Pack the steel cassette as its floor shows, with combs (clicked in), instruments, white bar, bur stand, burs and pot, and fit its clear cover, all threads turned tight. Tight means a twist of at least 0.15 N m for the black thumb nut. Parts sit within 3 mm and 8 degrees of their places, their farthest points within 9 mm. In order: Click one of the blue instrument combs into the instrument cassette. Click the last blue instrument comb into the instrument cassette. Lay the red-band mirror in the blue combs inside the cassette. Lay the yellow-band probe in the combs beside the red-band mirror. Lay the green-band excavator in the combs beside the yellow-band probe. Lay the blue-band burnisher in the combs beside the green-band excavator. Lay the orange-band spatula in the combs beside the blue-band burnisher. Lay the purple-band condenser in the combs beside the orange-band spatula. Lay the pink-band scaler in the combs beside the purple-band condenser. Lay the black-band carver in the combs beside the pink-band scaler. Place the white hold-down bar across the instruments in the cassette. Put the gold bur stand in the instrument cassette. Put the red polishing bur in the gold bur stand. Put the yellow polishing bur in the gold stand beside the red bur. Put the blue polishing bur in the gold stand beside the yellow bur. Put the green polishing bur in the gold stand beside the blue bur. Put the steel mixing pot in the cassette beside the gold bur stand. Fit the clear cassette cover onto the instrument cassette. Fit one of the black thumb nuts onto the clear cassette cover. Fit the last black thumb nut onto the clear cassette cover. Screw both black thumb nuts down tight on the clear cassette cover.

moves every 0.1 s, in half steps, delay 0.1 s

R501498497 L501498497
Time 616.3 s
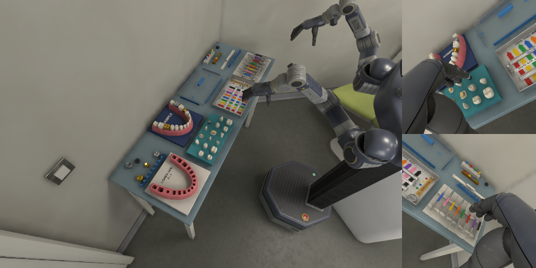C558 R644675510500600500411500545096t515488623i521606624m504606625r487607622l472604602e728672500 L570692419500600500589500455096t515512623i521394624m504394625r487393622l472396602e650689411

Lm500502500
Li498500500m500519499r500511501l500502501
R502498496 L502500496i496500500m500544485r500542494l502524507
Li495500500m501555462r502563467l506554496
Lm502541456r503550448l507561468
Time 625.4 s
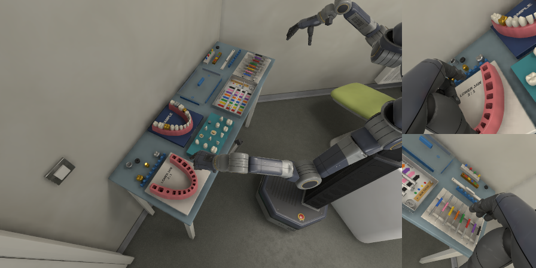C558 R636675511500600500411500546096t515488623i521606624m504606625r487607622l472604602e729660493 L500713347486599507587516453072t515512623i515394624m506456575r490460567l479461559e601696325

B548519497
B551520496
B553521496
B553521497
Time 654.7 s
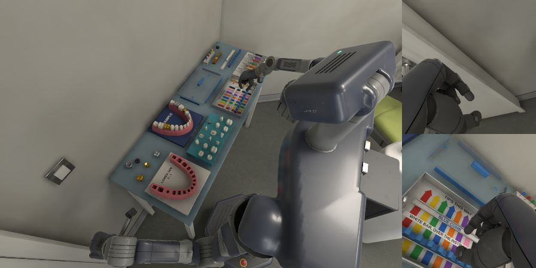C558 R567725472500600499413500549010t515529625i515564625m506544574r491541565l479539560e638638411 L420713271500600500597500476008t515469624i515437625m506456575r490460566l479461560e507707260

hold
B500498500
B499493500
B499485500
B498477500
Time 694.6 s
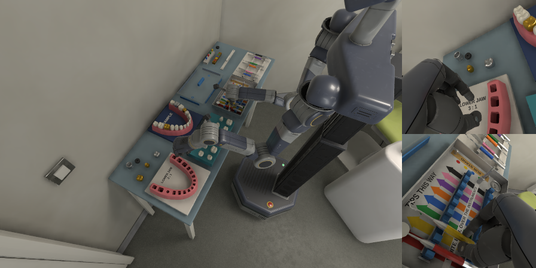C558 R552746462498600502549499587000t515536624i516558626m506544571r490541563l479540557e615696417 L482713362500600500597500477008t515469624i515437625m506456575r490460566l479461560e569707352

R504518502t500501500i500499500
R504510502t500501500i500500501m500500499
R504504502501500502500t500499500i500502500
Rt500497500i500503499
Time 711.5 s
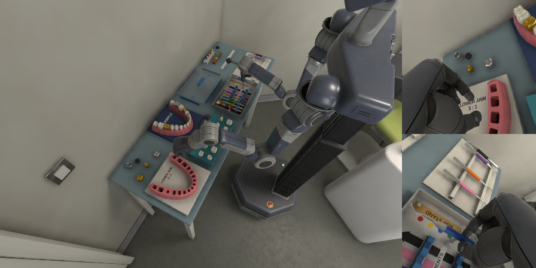C558 R569733496499600501549499587000t515536624i516556625m506544568r490542560l479541555e618702427 L482713362500600500597500477008t515469624i515437625m506456575r490460566l479461560e569707352

R460534419i501494498m500501498r500501498
R466534431500500500500
R474532447e492488481
R485526467
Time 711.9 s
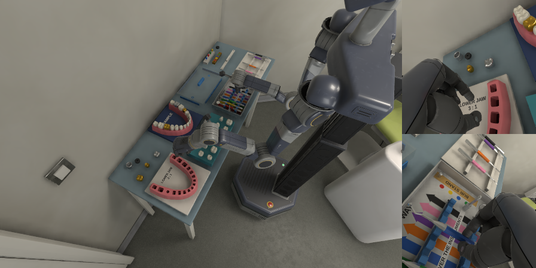C558 R560740478500600502550498587000t515536624i516556625m507545565r490543558l478541553e619700422 L482713362500600500597500477008t515469624i515437625m506456575r490460566l479461560e569707352

R494518485
R501510497
R503502501
hold
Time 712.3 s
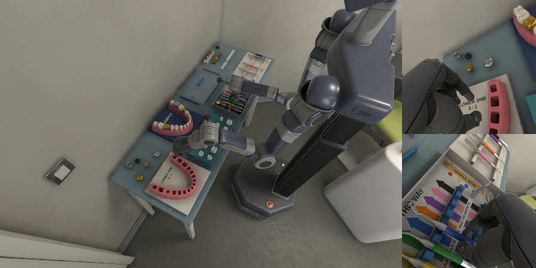C558 R557744473500600502549499587000t515536624i516556625m507545565r490543558l478541553e618699421 L482713362500600500597500477008t515469624i515437625m506456575r490460566l479461560e569707352

hold
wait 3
R502500503
hold
R504498502
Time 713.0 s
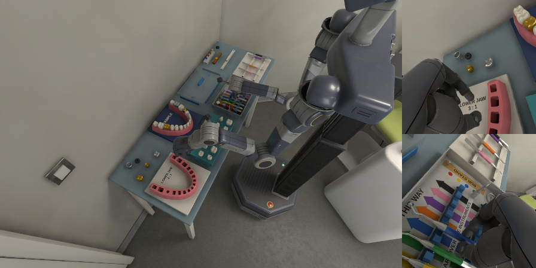C558 R558744474500600502549499587000t515536624i516556625m507545565r490543558l478541553e618699421 L482713362500600500597500477008t515469624i515437625m506456575r490460566l479461560e569707352

hold
hold
R503508501
R503516501
R503520501
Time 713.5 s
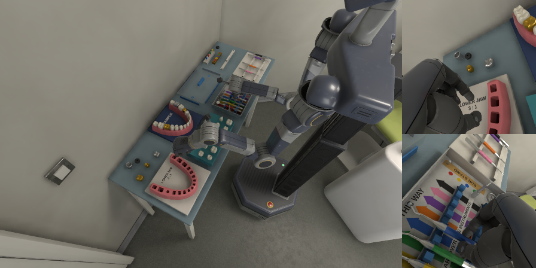C558 R558746474500600502549499587000t515536624i516556625m507545565r490543558l478541553e618699421 L482713362500600500597500477008t515469624i515437625m506456575r490460566l479461560e569707352

R504520499t500505499i500495499
R504514499t500502500i500498500
R503506501502500499500t500499500i500501500
R502502503t500498500i500502500
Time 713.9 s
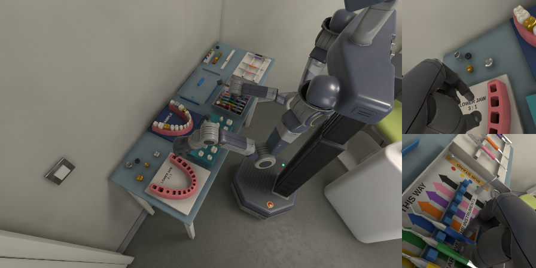C558 R558749474500600502549499587001t515535624i516557626m507545565r490543558l478541553e619700422 L482713362500600500597500477008t515469624i515437625m506456575r490460566l479461560e569707352

Rt500498499i500502499
R504498502i500502500
R504498502
hold
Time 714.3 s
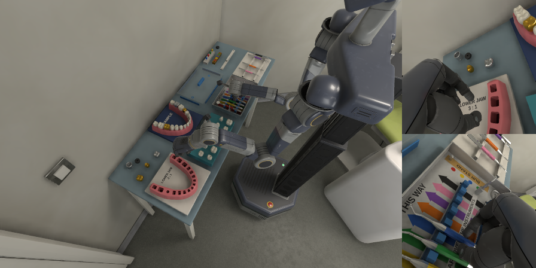C558 R558749474500600502550498587004t515533624i516559625m507545565r490543558l478541553e619700422 L482713362500600500597500477008t515469624i515437625m506456575r490460566l479461560e569707352

Rt501500500
hold
hold
Rt500501500
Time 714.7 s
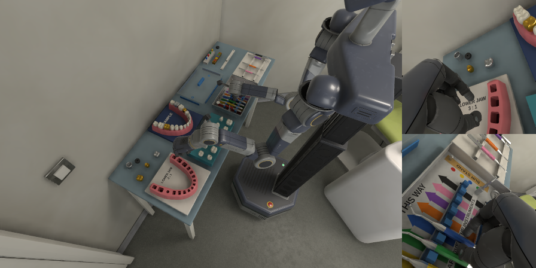C558 R558749474500600502550498587005t516532624i516559625m507545565r490543558l478541553e619700422 L482713362500600500597500477008t515469624i515437625m506456575r490460566l479461560e569707352

hold
R503494501
R503484501
R507470510
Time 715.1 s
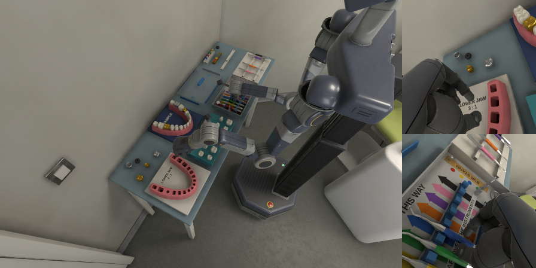C558 R558749474500600502550498587005t516532624i516559625m507545565r490543558l478541553e619700422 L482713362500600500597500477008t515469624i515437625m506456575r490460566l479461560e569707352

R513458523i500501500m500500502r500499502l500500501
R522450543t499499500i499503500m500498504r500498504
R532450565498500501500t499498500m500499503r500500504l501498503
R539458582m500500502r500500504l501498503e490504517
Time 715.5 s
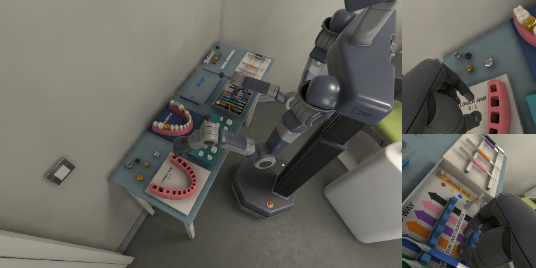C558 R561739481500600502549498587005t515532624i516561625m507544568r490541560l478541554e619700422 L482713362500600500597500477008t515469624i515437625m506456575r490460566l479461560e569707352

R546466592m500500502l501498503e486504519
R549476597r500500502l500500502
R548488600500500500500m500500502r500500502l500500502
R547496601m500500502
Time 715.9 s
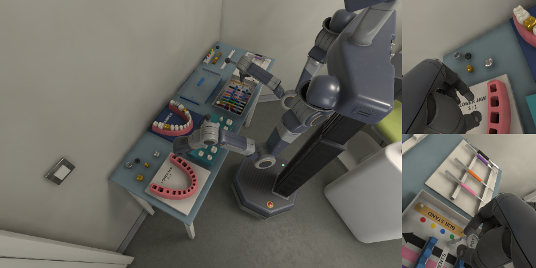C558 R571733501500600501550499587007t515531624i515562625m507543570r490541564l479539557e616702427 L482713362500600500597500477008t515469624i515437625m506456575r490460566l479461560e569707352

R548502600t500500501m500500502r500499501l500500502
R549504602500500500500m500500502r500499501
R549506602m499500502
R547508601m499500502e463490545
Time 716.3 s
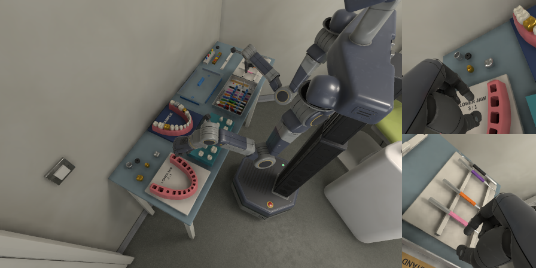C558 R581733524500600500550500587007t515531625i515562625m507543573r490541566l478539559e612703436 L482713362500600500597500477008t515469624i515437625m506456575r490460566l479461560e569707352

R546512600e461486550
R543518592m500500501e468488553
R537522579
R528522559
